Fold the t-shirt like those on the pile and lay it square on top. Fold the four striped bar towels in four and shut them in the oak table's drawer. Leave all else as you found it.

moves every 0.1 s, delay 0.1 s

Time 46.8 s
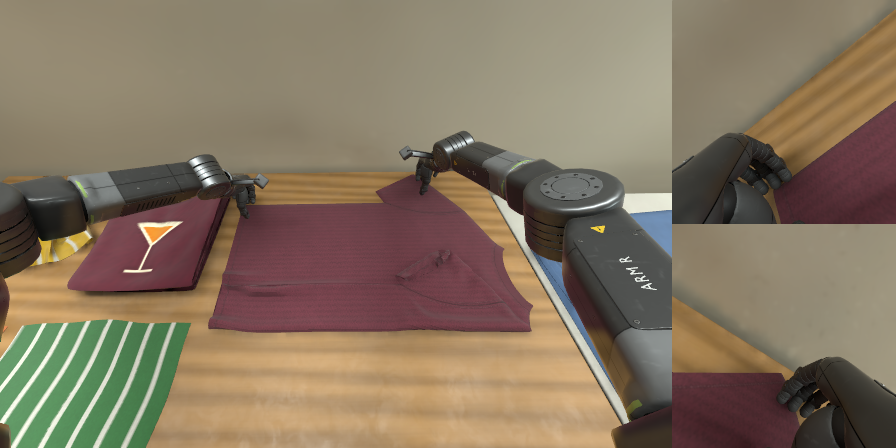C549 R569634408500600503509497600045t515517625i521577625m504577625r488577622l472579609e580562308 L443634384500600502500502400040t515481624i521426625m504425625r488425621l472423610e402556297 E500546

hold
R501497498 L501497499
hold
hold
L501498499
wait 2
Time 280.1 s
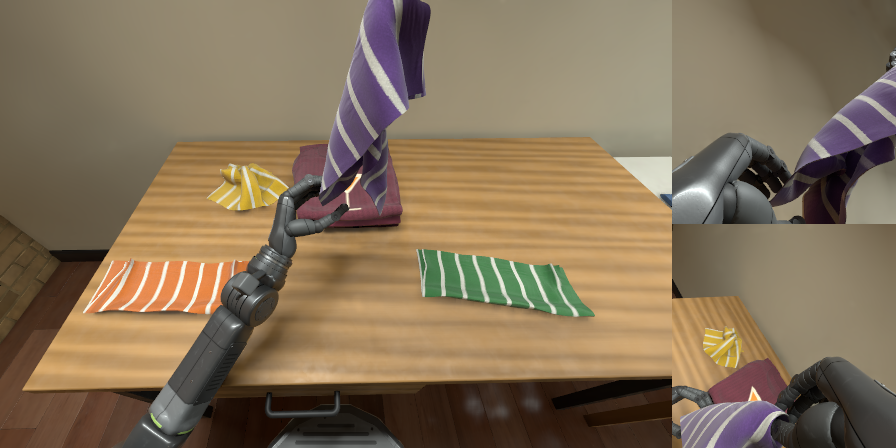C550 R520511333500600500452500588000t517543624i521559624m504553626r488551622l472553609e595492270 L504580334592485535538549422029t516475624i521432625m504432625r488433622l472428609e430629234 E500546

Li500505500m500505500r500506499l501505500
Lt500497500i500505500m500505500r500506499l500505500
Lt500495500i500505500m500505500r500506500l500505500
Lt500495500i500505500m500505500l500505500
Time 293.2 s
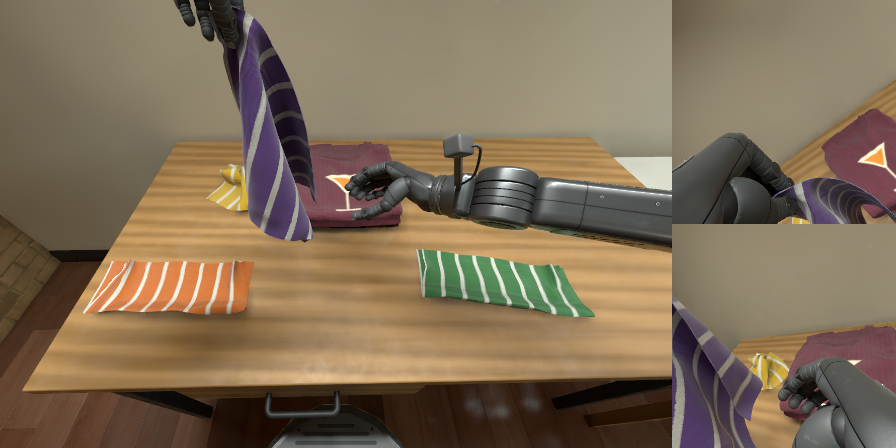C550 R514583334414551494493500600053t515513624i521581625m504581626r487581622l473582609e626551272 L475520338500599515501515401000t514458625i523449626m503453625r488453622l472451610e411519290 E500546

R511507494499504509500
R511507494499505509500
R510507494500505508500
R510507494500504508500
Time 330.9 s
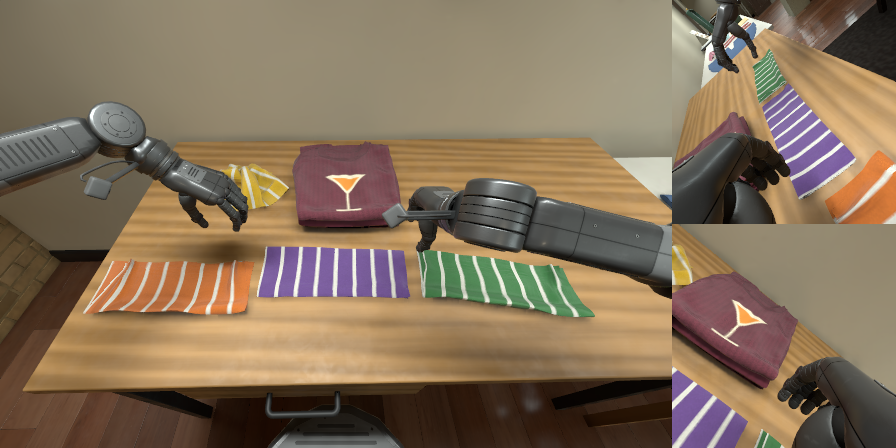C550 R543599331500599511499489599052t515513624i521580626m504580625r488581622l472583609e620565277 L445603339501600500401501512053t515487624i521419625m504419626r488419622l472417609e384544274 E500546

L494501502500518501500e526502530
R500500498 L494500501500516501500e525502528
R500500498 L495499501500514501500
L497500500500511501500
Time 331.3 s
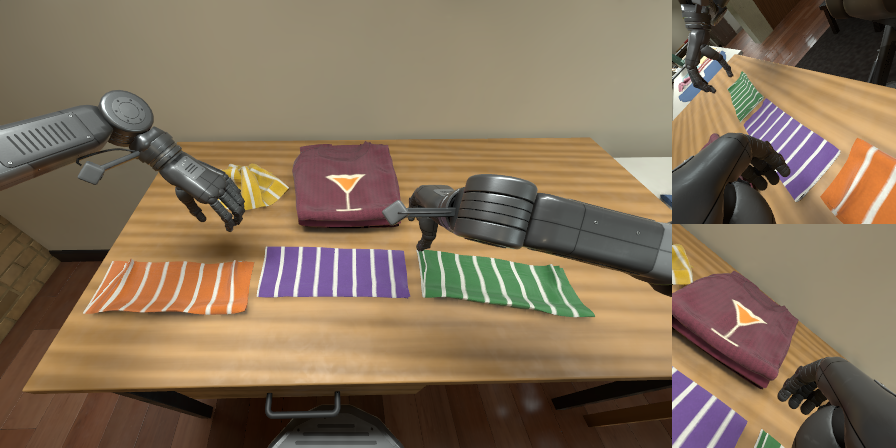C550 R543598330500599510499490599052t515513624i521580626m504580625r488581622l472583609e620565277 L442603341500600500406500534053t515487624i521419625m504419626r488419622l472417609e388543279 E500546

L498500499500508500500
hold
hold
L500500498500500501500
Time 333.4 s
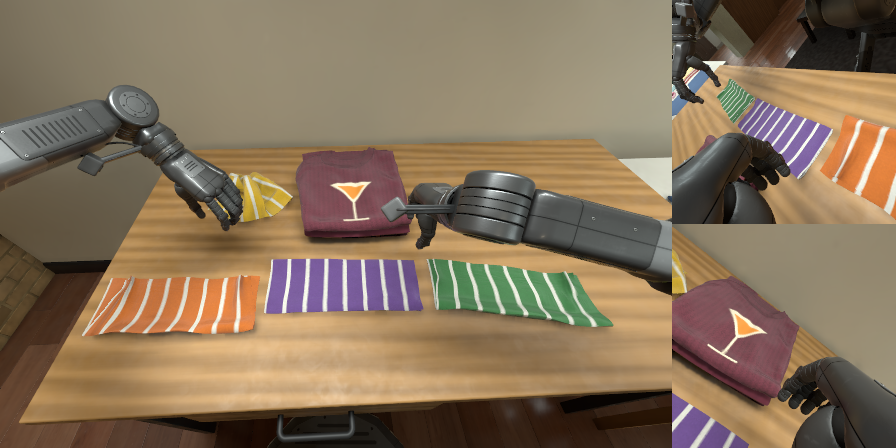C550 R543598332500600510499490600052t515513624i521580626m504580625r488581622l472583609e617565280 L441603342500600499409500541053t515487624i521419625m504419626r488419622l472417609e387544284 E500546

B545541484
B541538485
B535533487
B526526490
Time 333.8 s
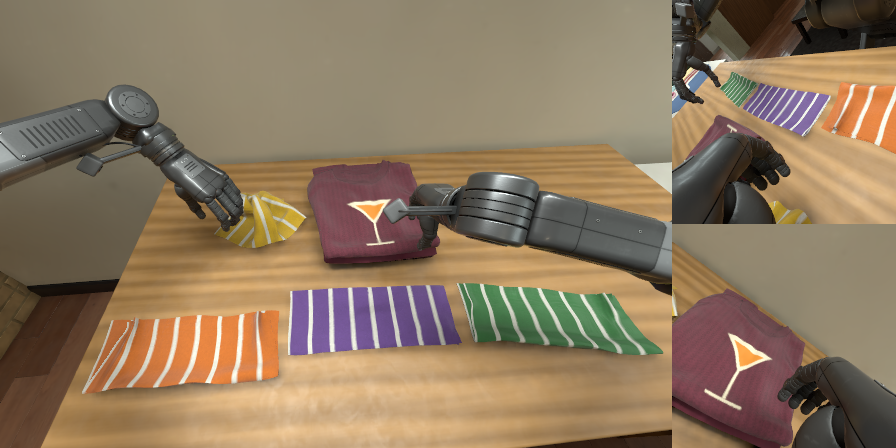C550 R544598331500599510499490599052t515513624i521580626m504580625r488581622l472583609e620565278 L442603341500600500409500541053t515487624i521419625m504419626r488419622l472417609e389543283 E500546

B515516495
B506506498
hold
hold
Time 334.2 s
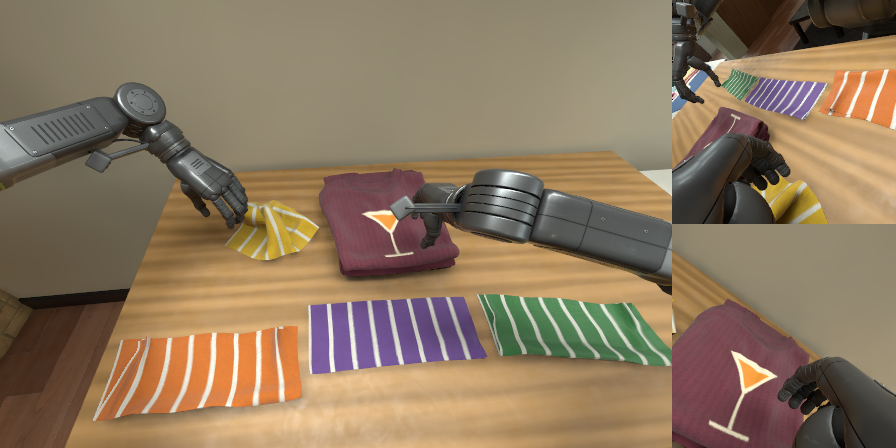C549 R547598334500599510499490599052t515513624i521580626m504580625r488581622l472583609e625565279 L445602344500600500409500541053t515487624i521419625m504419626r488419622l472417609e396543287 E500546

hold
hold
hold
L502499498
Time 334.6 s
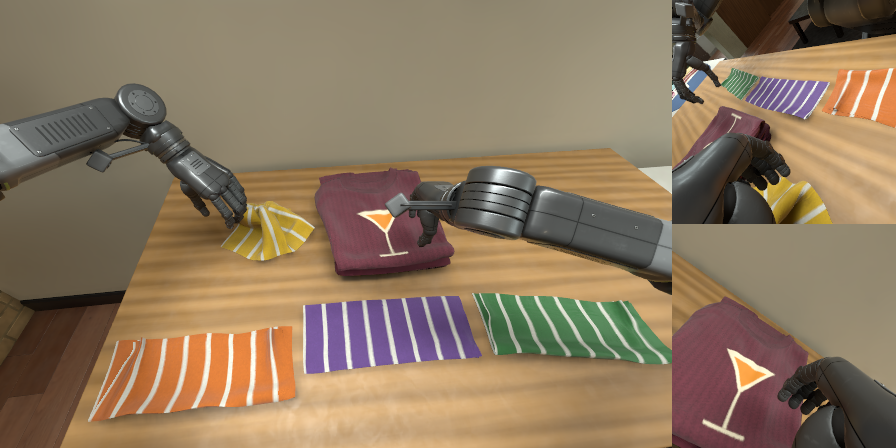C549 R545598334500600510499490600052t515513624i521580626m504580625r488581622l472583609e623565281 L443603345500600500409500541053t515487624i521419625m504419626r488419622l472417609e395544287 E500546

hold
hold
hold
hold
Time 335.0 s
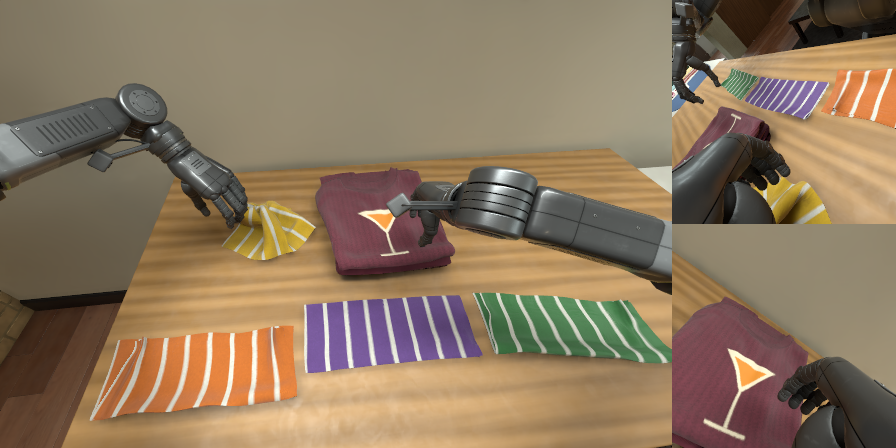C549 R545598335500599510499490599052t515513624i521580626m504580625r488581622l472583609e623565281 L444603345500600500409500541053t515487624i521419625m504419626r488419622l472417609e395544287 E500546

L500508502
L501517507500501500500
L501529512
L501536514500502500500
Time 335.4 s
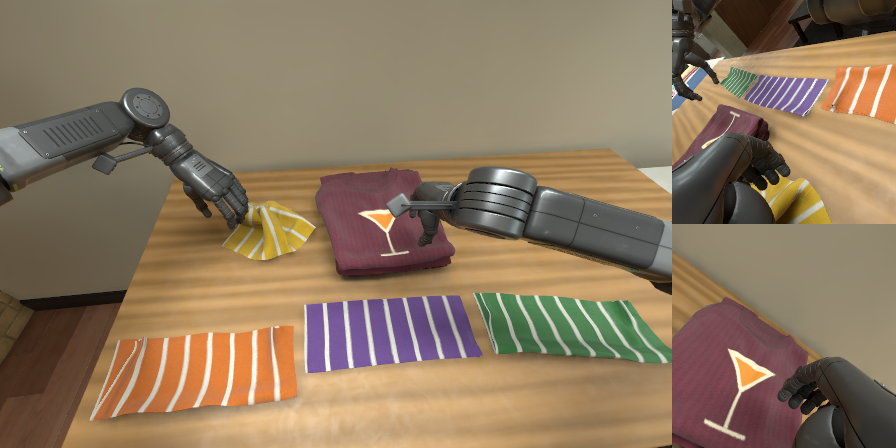C549 R545598335500599510499490599052t515513624i521580626m504580625r488581622l472583609e623565281 L444607347500600499409500542053t515487624i521419625m504419626r488419622l472417609e398547290 E500546

L501540511e522522517
L501540508
L501536503
L501532500
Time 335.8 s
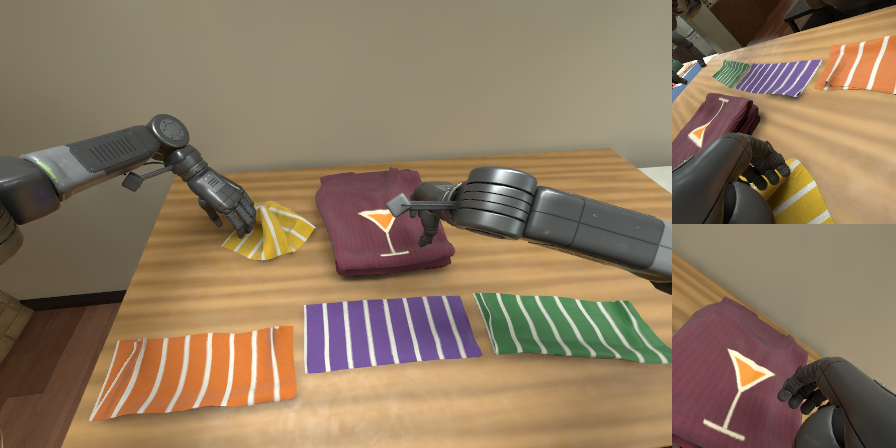C549 R545598334500600510499490599052t515513624i521580626m504580625r488581622l472583609e623565280 L443623352500600499410501543053t515487624i521419625m504419626r488419622l472417609e403555294 E500546

L501524498
L501517498
L501509498
hold
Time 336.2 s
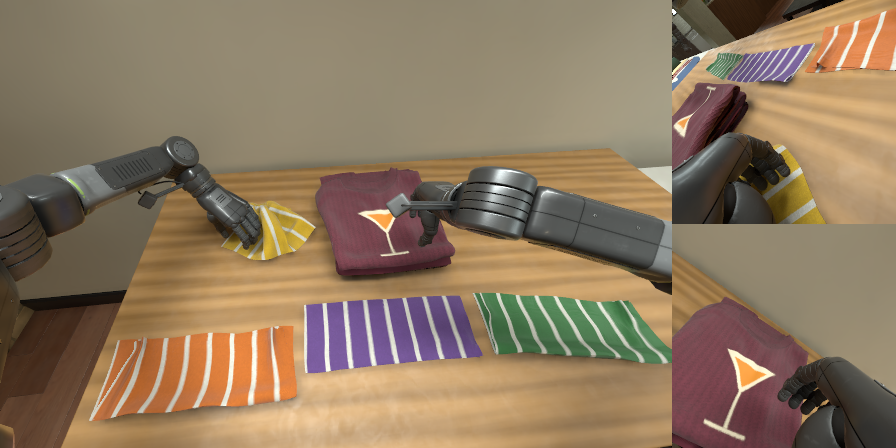C549 R545598334500599510499490599052t515513624i521580626m504580625r488581622l472583609e623565281 L443633352500600499410501543053t515487624i521419625m504419626r488419622l472417609e405560295 E500546

hold
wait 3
L502497498
hold
hold
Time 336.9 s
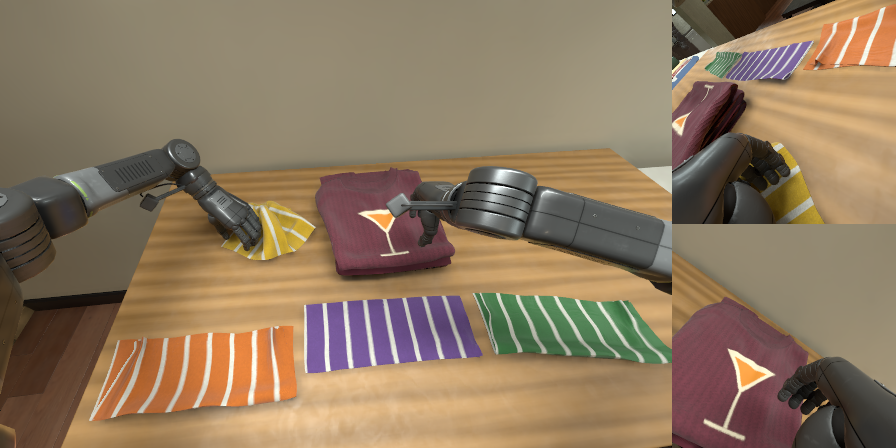C549 R545598334500599510499490599052t515513624i521580626m504580625r488581622l472583609e623565281 L444632352500600499410500543053t515487624i521419625m504419626r488419622l472417609e405559295 E500546

hold
L501505497501500500500
L501512497
L501514497
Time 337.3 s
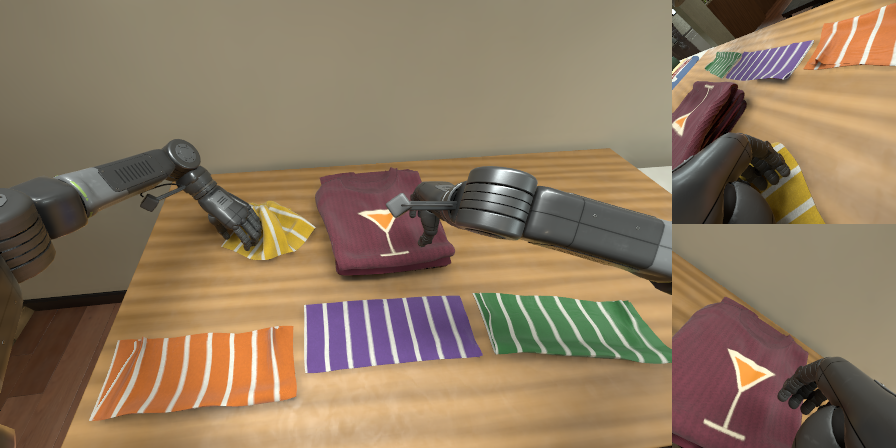C549 R545598334500599510499490599052t515513624i521580626m504580625r488581622l472583609e623565281 L443635352500600500410500543053t515487624i521419625m504419626r488419622l472417609e405561295 E500546

L501510498
L501505498
hold
L501502498500501501500
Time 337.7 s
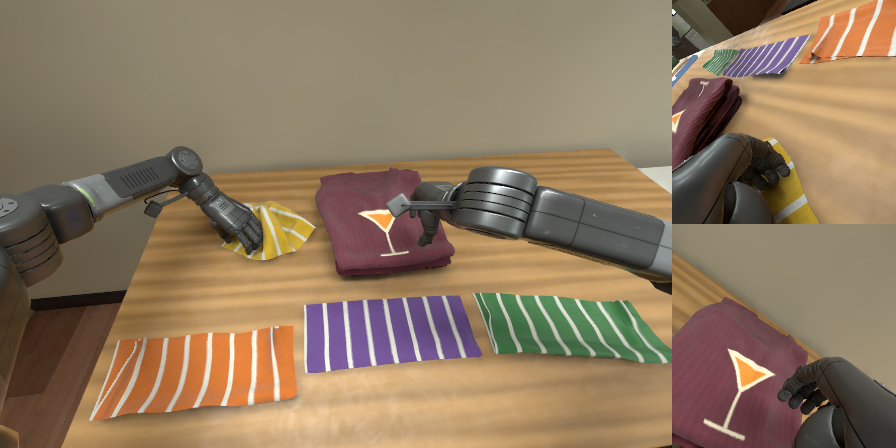C549 R545598335500599510499490599052t515513624i521580626m504580625r488581622l472583609e623565281 L443637353501600500410500543053t515487624i521420625m504419625r488419622l472417609e406562295 E500546

hold
L501502498500500501500
L501502497t500493500i500505500m500505500r500505500l500505500
L502503497
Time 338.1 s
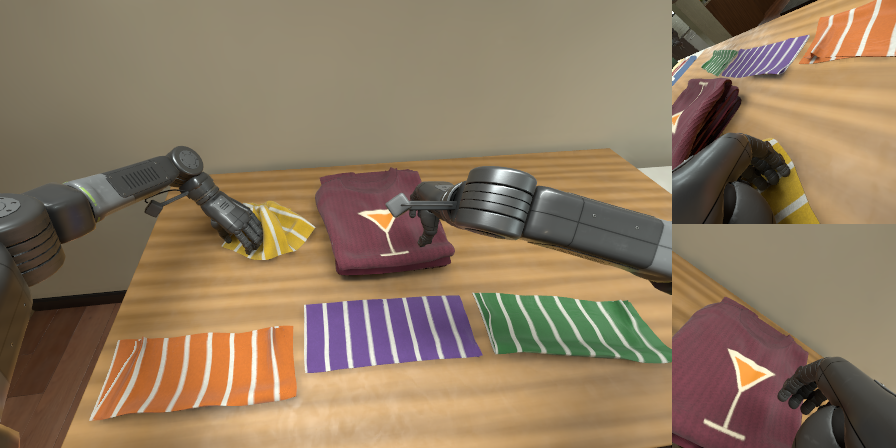C549 R545598335500599510499490599052t515513624i521580626m504580625r488581622l472583609e623565281 L443637353500600500410500543052t515487624i521420625m504420625r488420622l472418609e406562295 E500546

L503503496r500505500l500505500
L504503496t500495500i500505500m500505500r500505500l500505500
L504503496m500505500r500505500l500505500
L504503496t500496500i500504500r500505500l500505500e508502505
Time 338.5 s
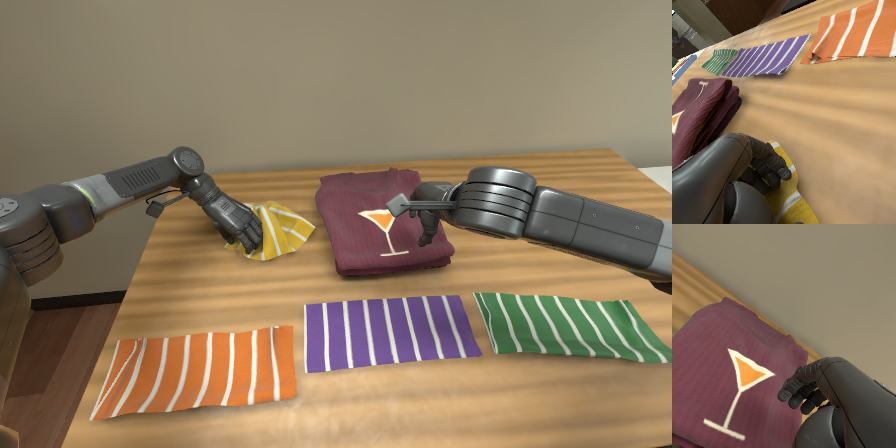C549 R545598335500599510499490599052t515513624i521580626m504580625r488581622l472583609e623565281 L444637352500600500410500543040t515481624i521426625m504426625r488427622l472425609e406562295 E500546

L504503496t500496500i500504500m500505500r500505500l500505500
L504503496t501495500i500504500m500505500r500505500l500505500
L504503496r500505500l500505500
L504503496t501495500i499503501m500504501r500505500l500505500
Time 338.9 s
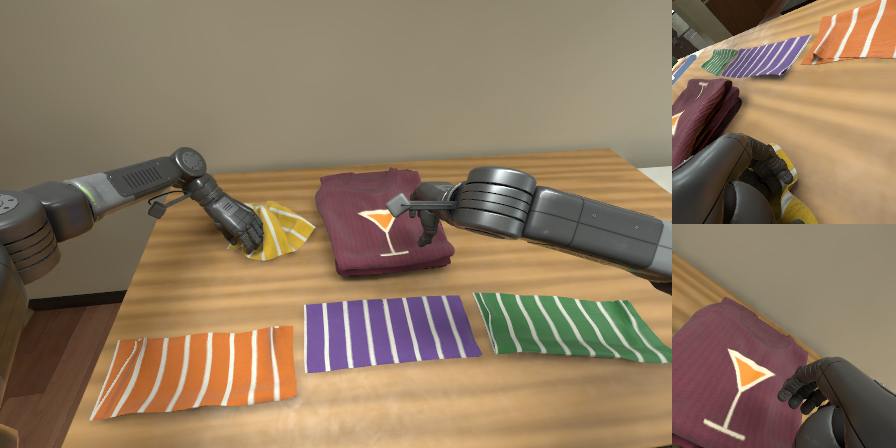C549 R545598335500599510499490599052t515513624i521580626m504580625r488581622l472583609e623565281 L446637352500600501410500543033t515479625i522430625m504432625r488433622l472431609e406561296 E500546

L504503496t500494500i499503501m500505501r500505500l500505500
L504503496i500503501m500505500r500505500l500505500
L503503496t500494500i500505500m500506500r500505500l500505500
L503503496t500494500i500505500m500506500r500505500l500505500
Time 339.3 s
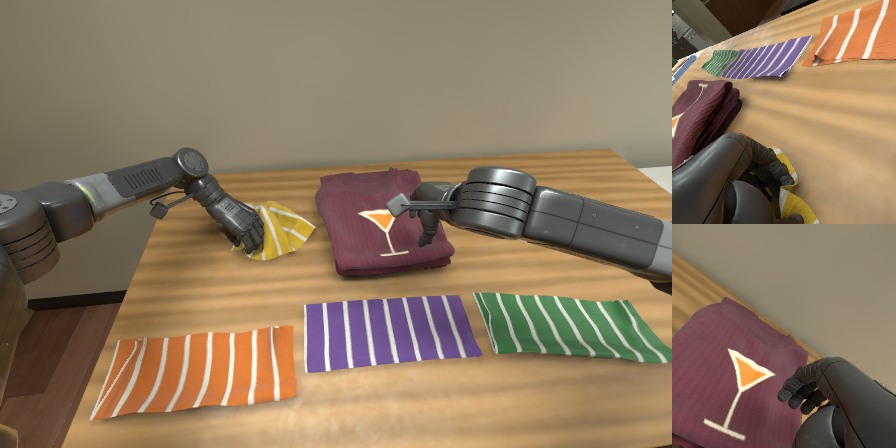C549 R545598335500599510499490599052t515513624i521580626m504580625r488581622l472583609e623565281 L447637351500600500410500543022t514473625i521436625m504438625r488439622l472437609e406561296 E500546

L503503496t501494500i500505500m500505500r500505500l500505500
L503502496t501494500i500505500m500506500r500505500l501506500
L503502496t501494500i500505500m500506500r500505500l501506500
L503502496t500494500i500505500m500506500r500505500l500506500
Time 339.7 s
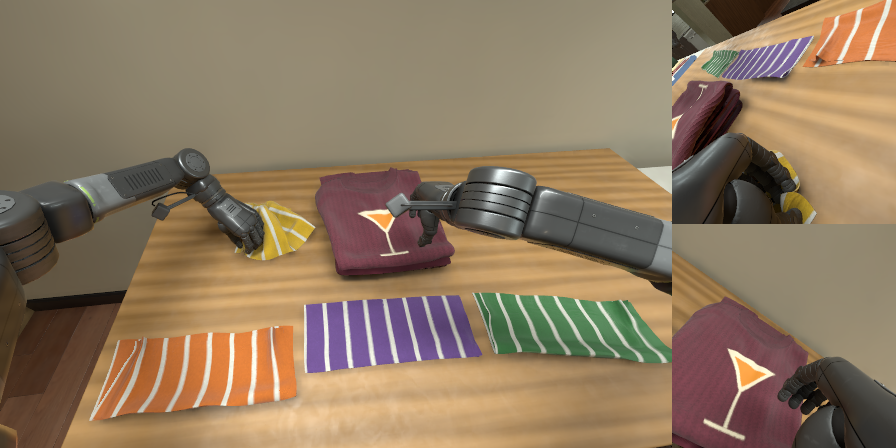C549 R545598335500599510499490599052t515513624i521580626m504580625r488581622l472583609e623565281 L448637351500600500410500543010t515468625i521442625m504444626r488445622l473444609e405561295 E500546

L503502497t500493499i500505500m500506499r500505500l500505500
L502501497t500493499i500505500m500506499r500505500l500505500
Lt500493500i500505500m500506500r500505500
Lt500498500i500506500
